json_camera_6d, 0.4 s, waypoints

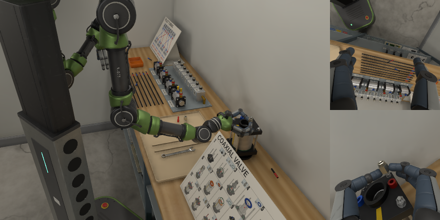R 378 54 1214, 100 3 -6, -6 81 -58, 19, tips 0 -13 128, 12 15 129, -12 31 140. L -365 -275 1606, -1 83 55, -44 -50 75, 126, tips 0 75 145, 12 -74 147, -12 -74 147. Base. Camera 1780, 1 -83 -55
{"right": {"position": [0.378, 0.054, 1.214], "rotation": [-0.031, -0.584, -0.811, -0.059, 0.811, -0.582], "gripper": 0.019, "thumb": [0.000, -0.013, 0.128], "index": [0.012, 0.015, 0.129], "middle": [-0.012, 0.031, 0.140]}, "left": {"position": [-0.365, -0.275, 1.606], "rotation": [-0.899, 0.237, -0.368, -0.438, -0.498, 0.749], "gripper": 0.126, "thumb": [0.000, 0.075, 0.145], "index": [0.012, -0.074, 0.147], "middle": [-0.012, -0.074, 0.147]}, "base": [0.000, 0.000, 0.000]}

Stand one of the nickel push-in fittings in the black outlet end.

{"right": {"position": [0.382, 0.068, 1.224], "rotation": [-0.028, -0.585, -0.811, -0.060, 0.810, -0.583], "gripper": 0.004, "thumb": [0.000, -0.009, 0.125], "index": [0.012, 0.008, 0.126], "middle": [-0.012, 0.031, 0.140]}, "left": {"position": [-0.365, -0.275, 1.606], "rotation": [-0.899, 0.237, -0.368, -0.438, -0.498, 0.748], "gripper": 0.126, "thumb": [0.000, 0.075, 0.145], "index": [0.012, -0.074, 0.147], "middle": [-0.012, -0.074, 0.147]}, "base": [0.000, 0.000, 0.000]}
